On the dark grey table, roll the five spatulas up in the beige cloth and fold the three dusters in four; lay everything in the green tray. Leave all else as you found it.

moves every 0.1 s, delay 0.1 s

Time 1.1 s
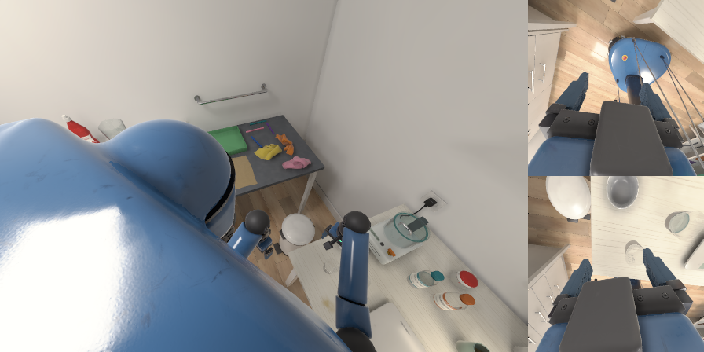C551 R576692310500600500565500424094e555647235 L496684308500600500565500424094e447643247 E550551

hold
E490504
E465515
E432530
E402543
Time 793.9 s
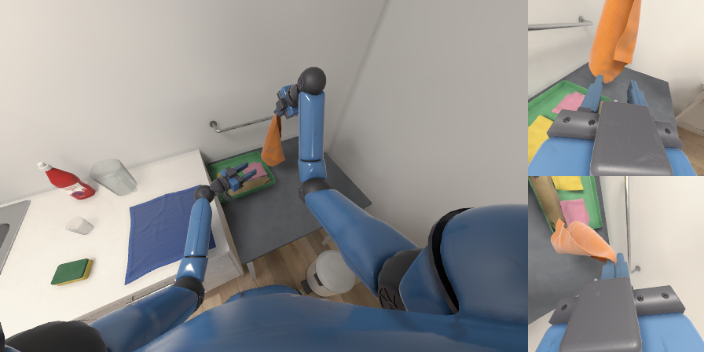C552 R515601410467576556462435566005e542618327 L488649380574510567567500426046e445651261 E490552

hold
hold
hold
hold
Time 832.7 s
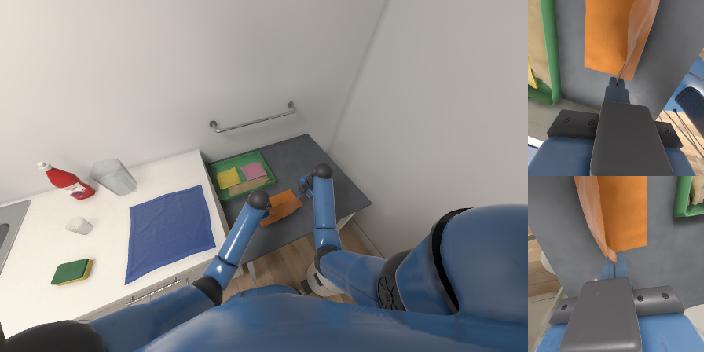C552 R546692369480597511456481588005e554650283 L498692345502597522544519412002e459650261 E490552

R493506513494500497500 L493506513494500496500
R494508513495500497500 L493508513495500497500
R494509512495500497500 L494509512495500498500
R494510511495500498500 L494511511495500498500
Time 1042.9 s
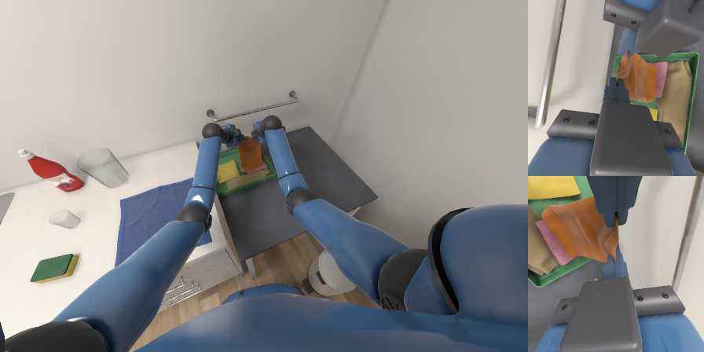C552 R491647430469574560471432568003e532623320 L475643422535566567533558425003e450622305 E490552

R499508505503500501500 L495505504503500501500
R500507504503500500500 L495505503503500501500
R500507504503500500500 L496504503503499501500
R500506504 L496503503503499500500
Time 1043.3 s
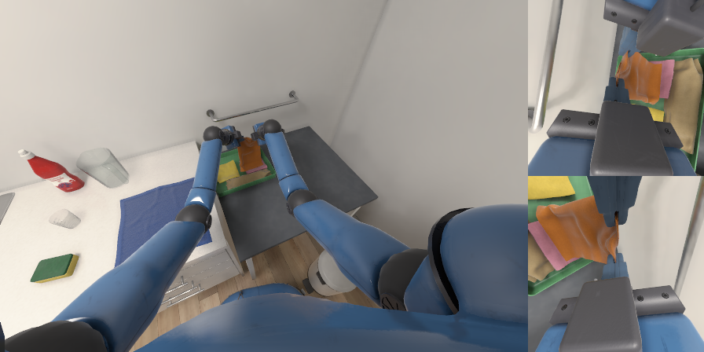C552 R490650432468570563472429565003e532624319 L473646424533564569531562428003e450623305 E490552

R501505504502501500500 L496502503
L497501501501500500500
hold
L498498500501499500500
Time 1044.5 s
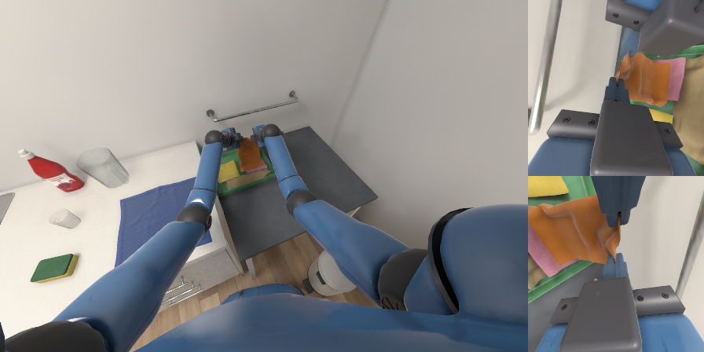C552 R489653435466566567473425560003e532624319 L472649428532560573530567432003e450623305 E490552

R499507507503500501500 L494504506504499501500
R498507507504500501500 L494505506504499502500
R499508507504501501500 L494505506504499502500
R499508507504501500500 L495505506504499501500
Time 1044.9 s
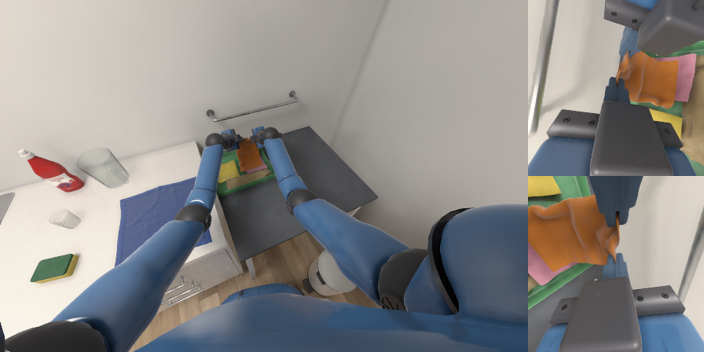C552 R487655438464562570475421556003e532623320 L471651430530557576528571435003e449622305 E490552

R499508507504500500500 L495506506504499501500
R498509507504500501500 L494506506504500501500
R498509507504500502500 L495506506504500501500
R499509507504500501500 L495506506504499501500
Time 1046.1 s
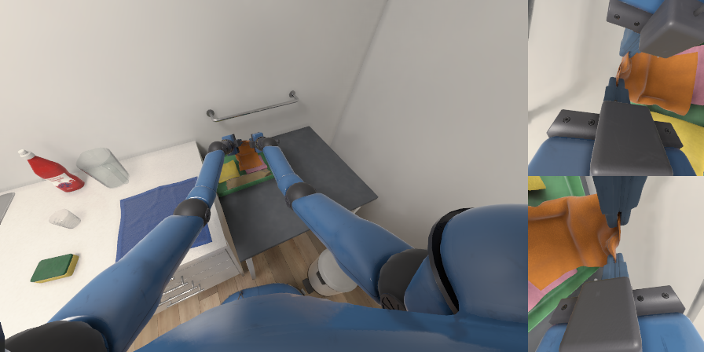C552 R484664443461551577479414547003e530619323 L468660435528551581525578443003e449619308 E490552

hold
R502501500
R502503500 L498501499
R502510500e500509500 L498507499e499511498
R502516500e500517500 L498513500e499519498
R502517501e500518500 L498515500e499519498
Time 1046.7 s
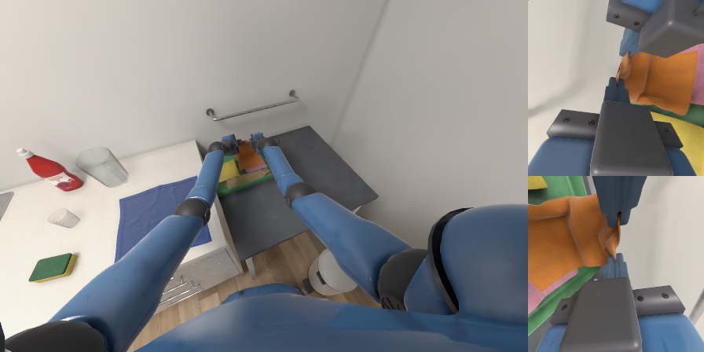C552 R484664443461551577479414547003e530618324 L468660435528551581525578443003e449617309 E490552

R502510501e500510500 L498508500e499512498
hold
hold
hold
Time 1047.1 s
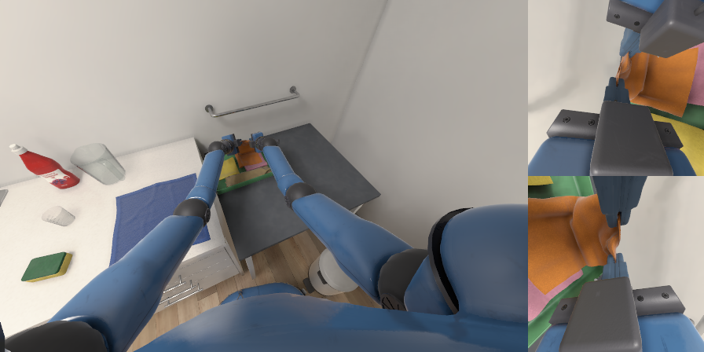C552 R484664443461551577479414547003e530619323 L468659435528551581525578443003e449619308 E490552

hold
hold
R502504501499501499500 L499502498499499498500
R502505499498501498500 L501505496498499498500
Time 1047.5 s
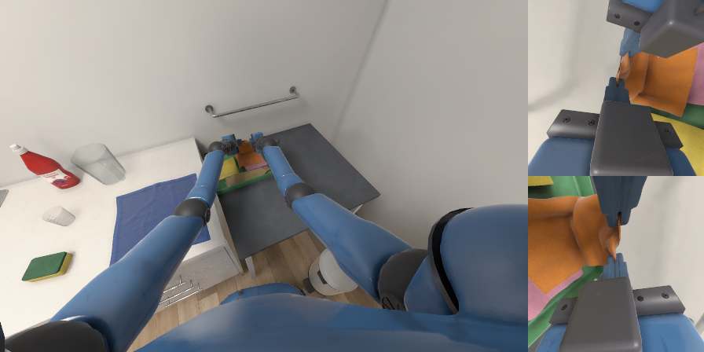C552 R484664443462552577479414547003e530619323 L468660435528551581525578443003e449619308 E490552

R503506498497501497500 L501506495497500498500
R503507498497501498500 L501507494497500498500
R502508498496500498500 L501508494497500498500
R503509497496500497500 L501509493496500498500
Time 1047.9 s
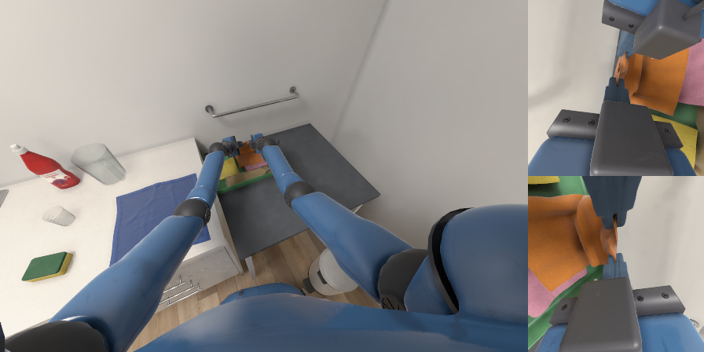C552 R485667443463556574477417551003e530618324 L469663434529554579527574439003e449619308 E490552

R503508497496501497500 L501509493495500497500
R503509495495501497500 L502510492495500497500
R504508495495500498500 L502509492496499497500
R504508494495500498500 L503509491496500497500
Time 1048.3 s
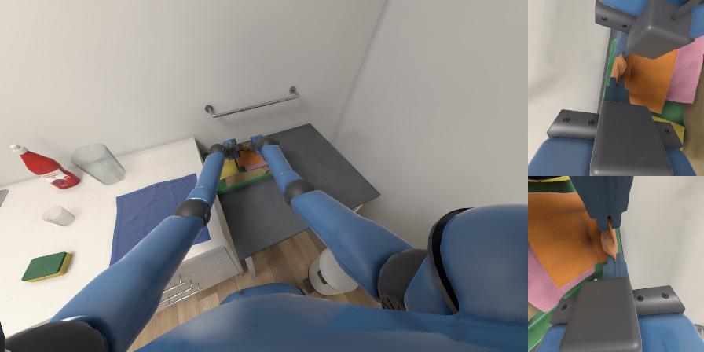C552 R485670440466562570475422557003e529617325 L470667431531558575530569434003e449619308 E490552

R505508494496501497500 L503509491495500498500
R504509494496501497500 L502509491495500498500
R504508494495500497500 L502509491495500497500
R504507494495500497500 L502509491495500497500
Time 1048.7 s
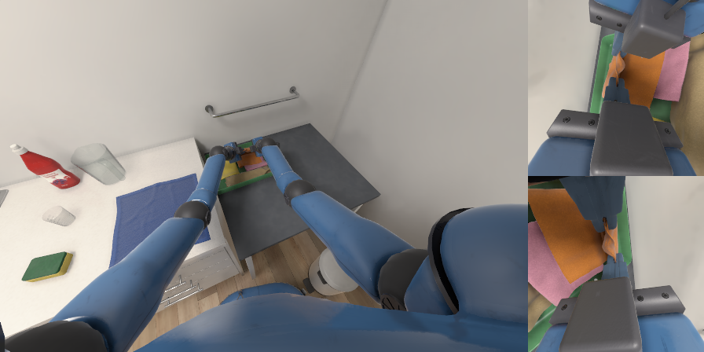C552 R486674438468568566472427562003e529617324 L472671427533562571532564430003e449620307 E490552

R504507494495500498500 L502509491495500497500
R504507494496500498500 L502508492495500498500
R504507494496501498500 L502507492496500498500
R504507494496501498500 L502507492496500498500
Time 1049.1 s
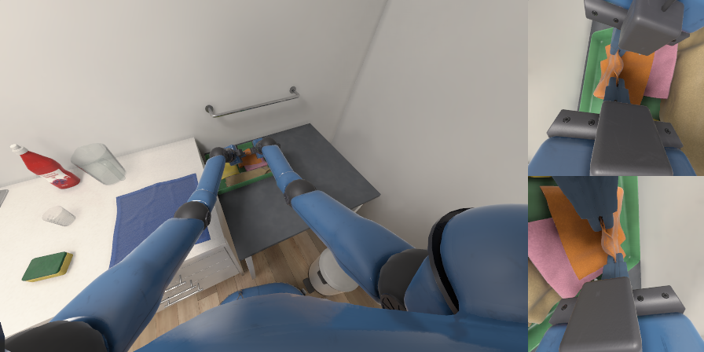C552 R488677435469573561470432567003e530617325 L473675424535566567533558425003e449620307 E490552

R504506495497500498500 L501507492496500498500
R503505496497500498500 L501506493497500498500
R503504496497500498500 L501505494497499498500
R503503497 L501504495
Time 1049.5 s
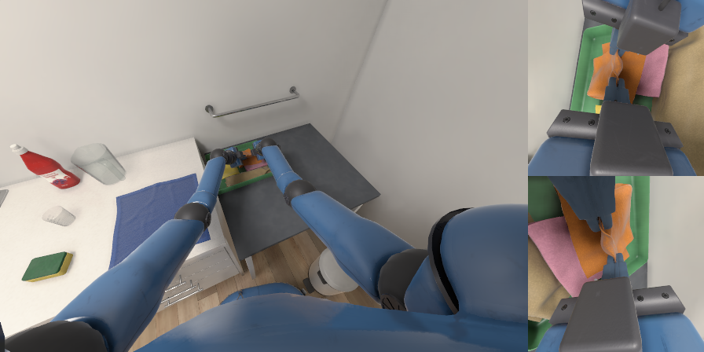C552 R489679433471577557469436570003e530617324 L474677422536568564535553423003e449621306 E490552

hold
hold
hold
R501501500499500499500 L499502498498501500500
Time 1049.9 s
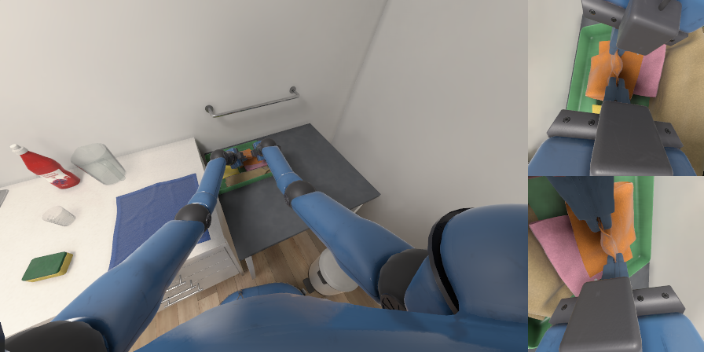C552 R489680432471577557469437571003e530618324 L474678421536568563536552423003e449622306 E490552

R500502500 L499504497
R499502500 L498504497
R499502499 L497504497499500499500
R500502499 L497503497
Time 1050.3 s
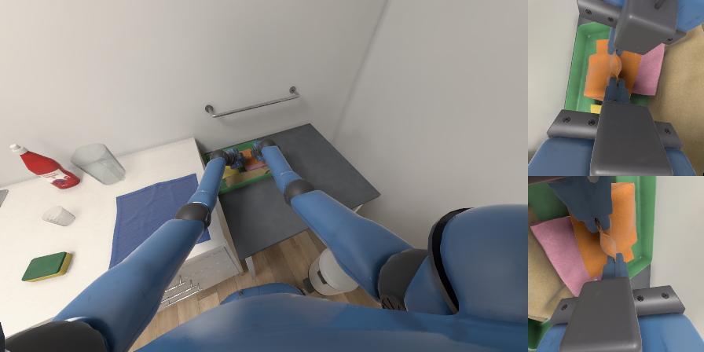C552 R488681432471578556468437571003e529617325 L474679421537569562535551421003e449621306 E490552

R500503499 L497503498
R500503499 L498504498
R500502500 L498503498
hold
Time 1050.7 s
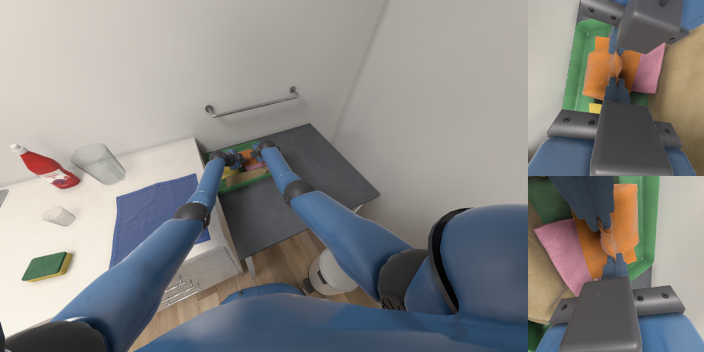C552 R488682431471578556468437571003e529617324 L473681420537569561535551421003e449621306 E490552

hold
hold
R500498502500501499531
R499496504
R498495506500500500500
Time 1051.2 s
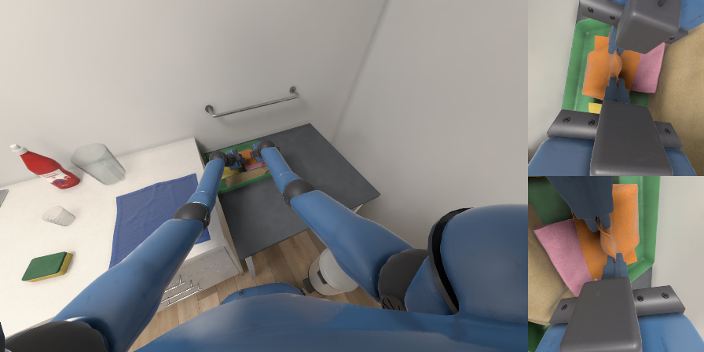C552 R488682431472578556468438571003e528616325 L473681420537569561535551421003e448621306 E490552

R498494506
R498495504
R499497502
hold
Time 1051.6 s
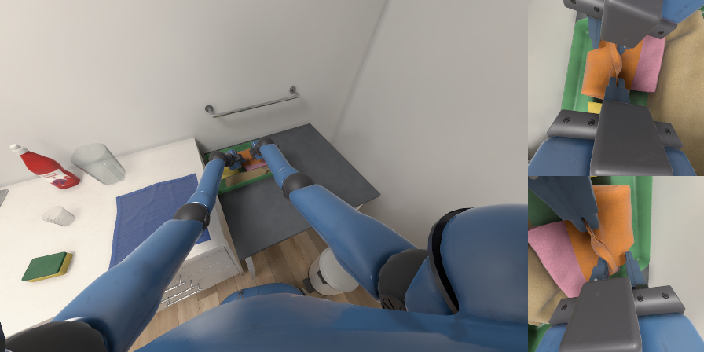C552 R487680433472578556468438571034e528612328 L473681420537570561535551421003e448621306 E490552

hold
hold
R503499492 L497500499
R507498483 L495500498
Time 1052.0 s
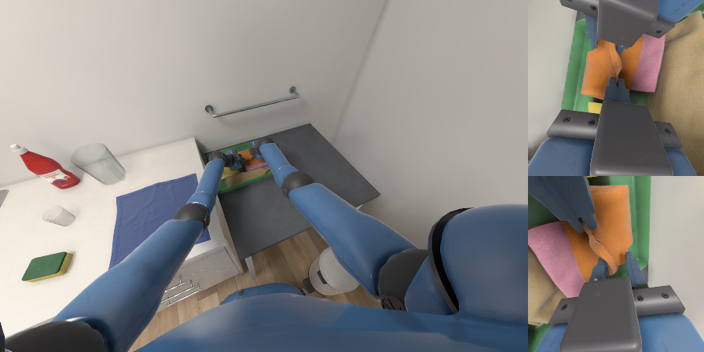C552 R487680433472578556468438571034e527611328 L473681420537570561535551421003e448621306 E490552

R508493480 L495500497
R507483484 L495499497
R505483490 L496500498
R502491496
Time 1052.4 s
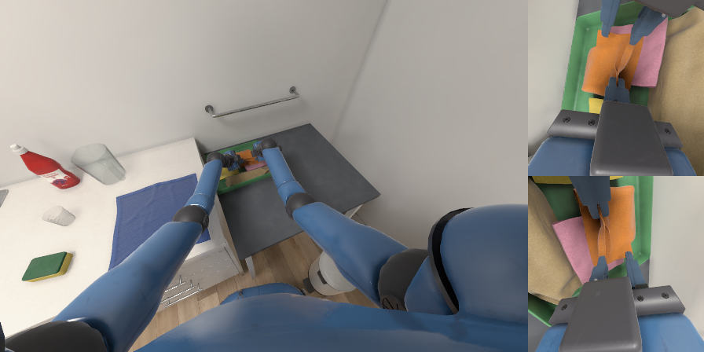C552 R490675426472578556468437571034e531625318 L470681419537569561535551421003e447623305 E490552

hold
hold
R500500500
hold
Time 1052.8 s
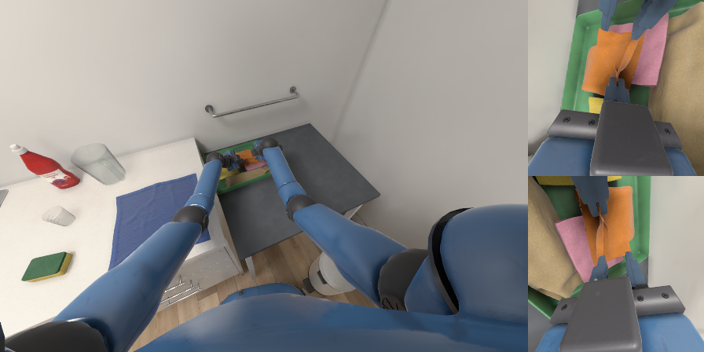C552 R490674425472578556468438571034e532627317 L470681419537570561535551421003e447623305 E490552

L500498500500500500515
L499498502
L498498503
L498498503
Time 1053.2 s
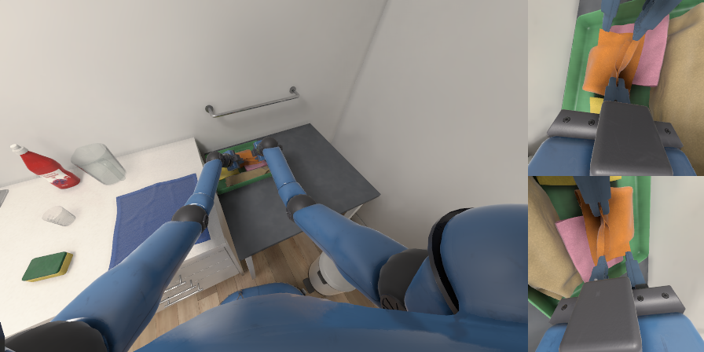C552 R490674426472578556468438571034e532627317 L470681420537570561535551421003e447622305 E490552

L499497502
L500498501
L501499499
L502500496
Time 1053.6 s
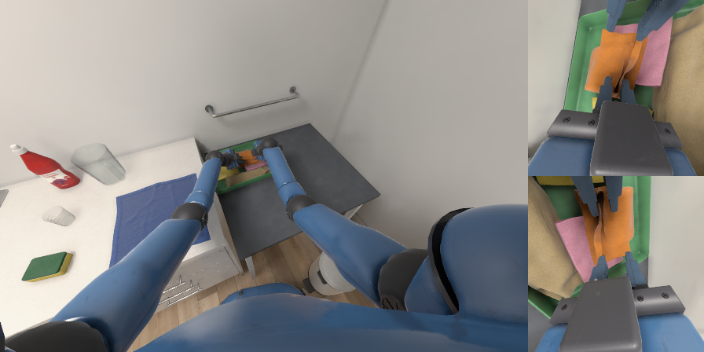C552 R490674426472578556468438571034e532627317 L470680420537570561535551421018e447621306 E490552

L503500493
L503500492
L504500490
L504498490
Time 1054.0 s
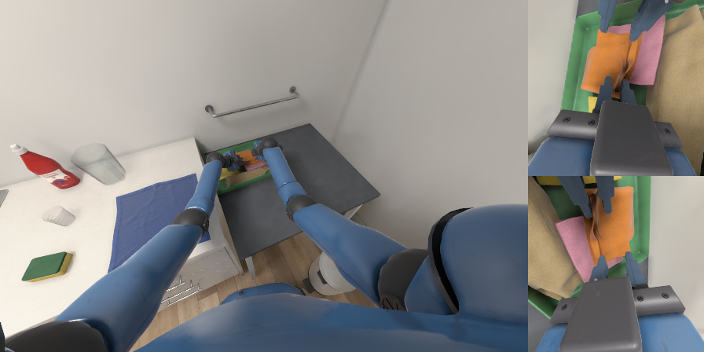C552 R490674426472578556468438571034e532627317 L471681417537570561535551421018e447625303 E490552

L504497490
L504495490
L503491492
L503488493
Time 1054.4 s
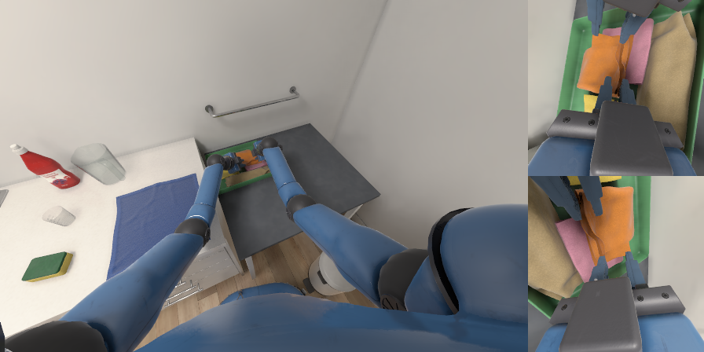C552 R490674426472578556468438571034e532627317 L473679413537570561535551421018e448630298 E490552

L503486494
L502485495
L502485496
L502488497
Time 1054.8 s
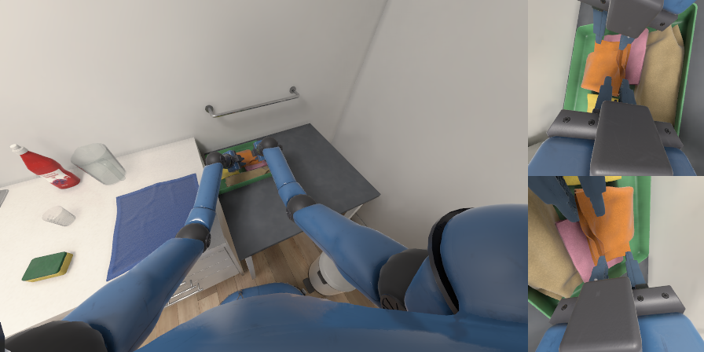C552 R490674426472578556468438571034e532627317 L473672411537570561535551421018e448633295 E490552

L501492498
hold
hold
hold
R499499502
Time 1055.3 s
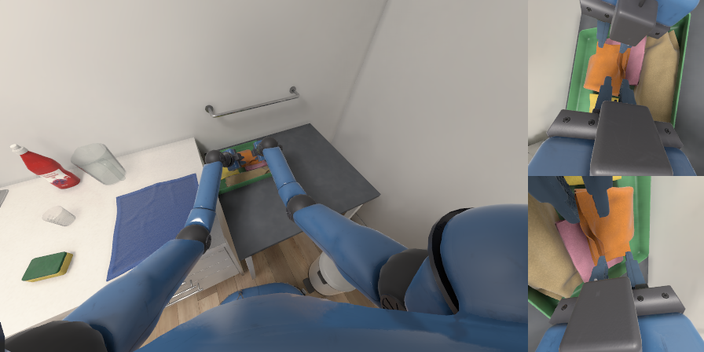C552 R490674426472578556468438571034e532627317 L474670410537570561535551421018e448633294 E490552

R498499505
R497499507
R497500508
R497502510
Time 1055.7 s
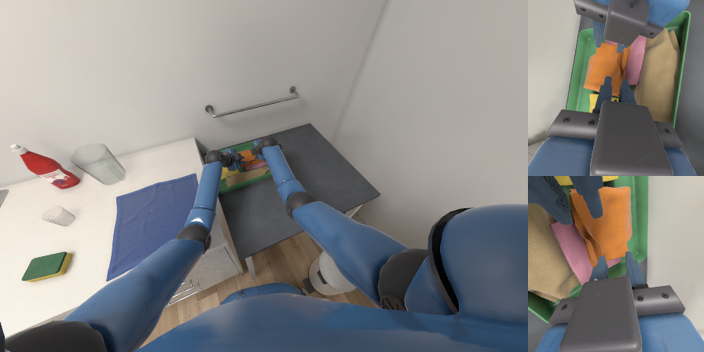C552 R490674428472578556468438571034e531624319 L474670410537570561535551421018e448633294 E490552

R497504510
R498505507
R499507503
R500507499
